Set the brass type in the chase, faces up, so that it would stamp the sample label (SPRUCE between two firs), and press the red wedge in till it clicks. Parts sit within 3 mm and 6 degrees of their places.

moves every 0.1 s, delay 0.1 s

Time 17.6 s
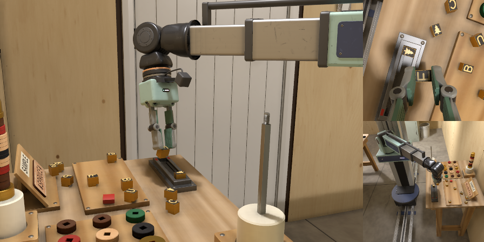C515 R493567466513592463419489442021e508514475

R512516504494517488500
hold
hold
R500500500500500500500
hold
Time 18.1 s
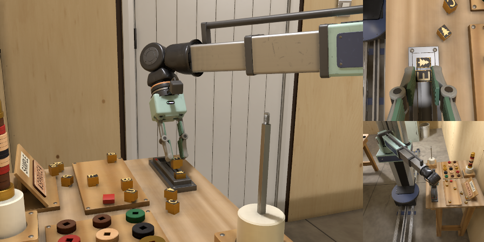C515 R498573468518584450406500466021e509523484

R500501500
R501506500
R502511499
R502512499500501500500
R501509499
R499505499
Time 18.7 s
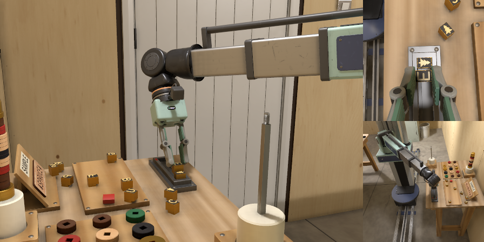C515 R499577468518584449406500466021e510525484

R497503499
R497504499
R499505499
R501505498
R502504497
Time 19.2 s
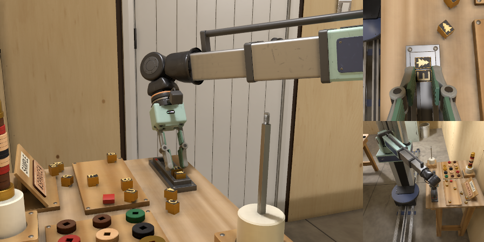C515 R499579467518584449406500467021e509527483

hold
hold
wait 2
R500500499500500500510
R500500499500500500507
hold
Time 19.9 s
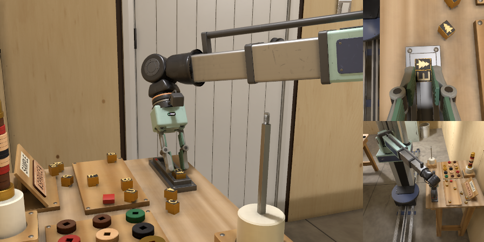C515 R499580467518585450406500467021e510528483

hold
hold
hold
R500493497501503500500
R500482491503509499500
R500475476507522499505
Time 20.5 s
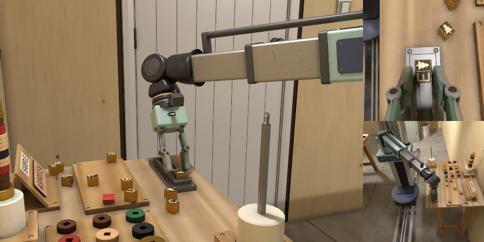C515 R499579466517585450405500467028e510528482

R500478458510537499500
R500487442509548500500
R499496435506554502500
R498503439501551503500
R498509449498544503500
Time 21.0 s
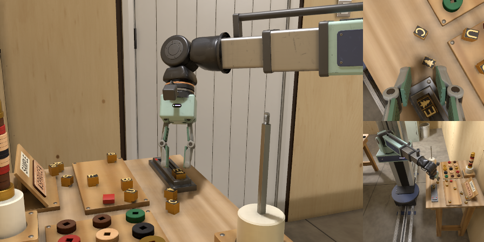C515 R499572447492590458403502523033e526518461

R498510465497531503500
R499507482498517502500
R499503494
hold
hold
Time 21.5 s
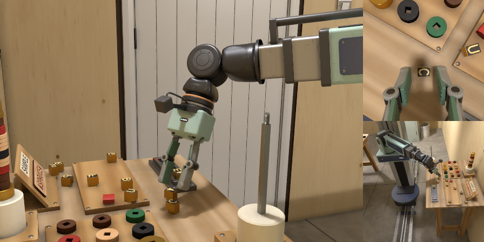C515 R498575433471589464422500562033e538521444

hold
hold
R499510498
R497519496
R496523495
R497520497500499500500
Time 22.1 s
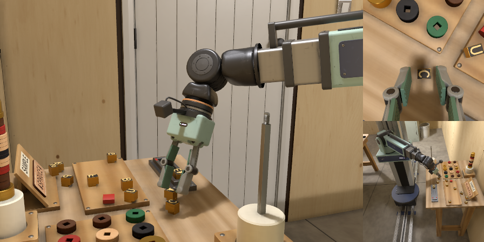C515 R498578432471589464422500562033e537523444

R499513498
hold
hold
hold
R500500500500500500467
hold
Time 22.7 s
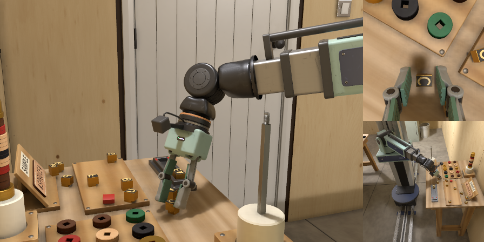C515 R497583431472589464421500561033e536528443

hold
hold
hold
hold
R500498501501499500500
R500491503504493502500
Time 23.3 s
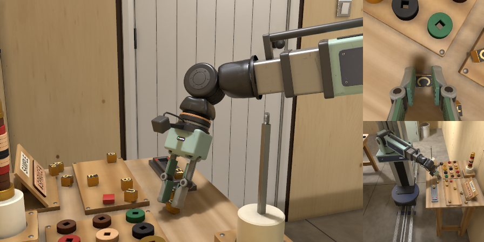C515 R497583431472589464421500561021e536528443

R500483505509484505500
R500480508515473510500
R501482511521463513500
R501485513525458515500
R501486514527457515500
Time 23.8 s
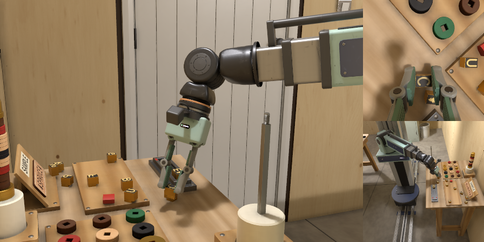C515 R497576434472592472406479527021e536522442

R501488515528456514500
R501490516529456513500
R501491517530456512500
R501493517530456510500
R501493517531456507500
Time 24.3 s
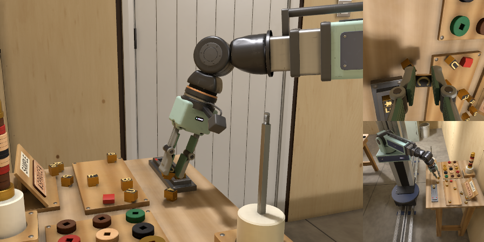C515 R498571442464593492420465451021e541516439

R501494517531456505500
R501494517531456502500
R501495518530456499500
R500496518530455495500
R500497518529455492500
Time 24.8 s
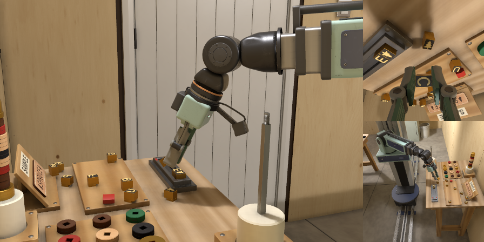C515 R498569449459591509476499403021e545515437

R500497518528455489500
R500498519527455487500
R500499519525455484500
R499500519524456481500
R499501518523456479500
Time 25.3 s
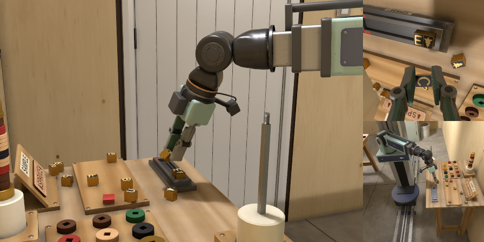C515 R498568458466592521547536419021e542514438

R499501518522456478500
R500503518521455477500
R500505518520455476500
R500508517519456476500
R499510516518457477500
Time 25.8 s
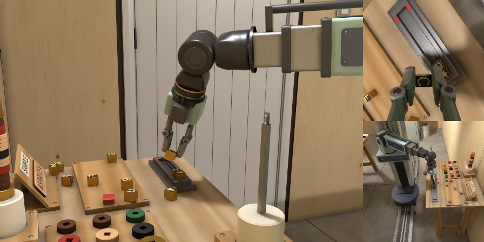C515 R497569466480592533595527483021e534515440

R499511513516462480500
R500511510513469484500
R500508506508481490500
R500504503503491495500
hold
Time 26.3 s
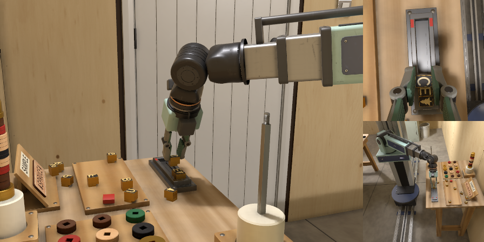C515 R497574471484589543594501533021e530520439

hold
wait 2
R501506499
R502511499
R502512499
R501509499
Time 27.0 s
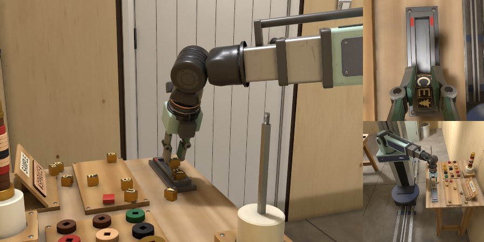C515 R498576471485589543594500534021e530522439

R499505499
R497503499
R498503499
R500504499
R501505498
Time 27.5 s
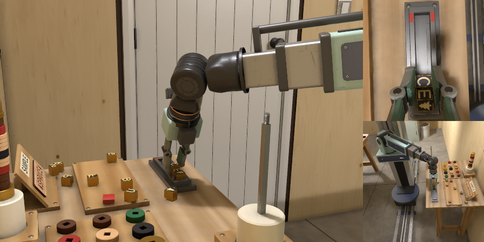C515 R497579471485589543594500534021e530524439

R502504497
hold
R501501498
R501500499500500500500
hold
